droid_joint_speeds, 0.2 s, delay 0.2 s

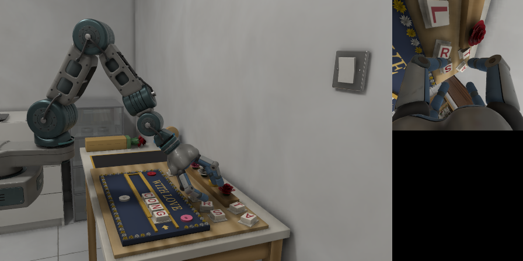R joints 7 15 22 132 5 -17 26, 651 -221 95, 61 -33 -72, 44 -62 65, 69, tips 0 -44 158, 43 0 157, 0 43 157, -43 0 157. Torso joints 562. Camera 271 -1071 484, 35 91 -22, 93 -36 3

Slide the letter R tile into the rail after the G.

[-0.10, 0.08, 0.03, -0.23, -0.12, 0.31, 0.55, 0.58, 0.000, 0.000, 0.000, 0.000, 0.000, 0.000, 0.000, 0.000, 0.000, 0.005, 0.000, -0.001, 0.000]
